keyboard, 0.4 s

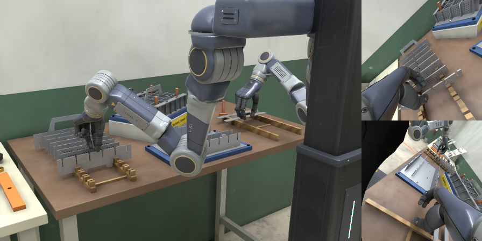R 269 429 1450, 0 100 0, -83 0 -56, 32, tips 15 23 125, 23 70 125, 6 70 125, -10 40 67, -22 39 60. L -260 419 1085, 0 100 0, 57 0 -82, 19, tips 15 -30 124, 23 -64 126, 6 -64 125, -10 -40 66, -21 -39 60. Base. Camera 505, 0 30 95, 100 0 0

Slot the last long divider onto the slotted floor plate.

L> f12 x8 thumb 0 -4 1 index 0 7 0 middle 0 5 0
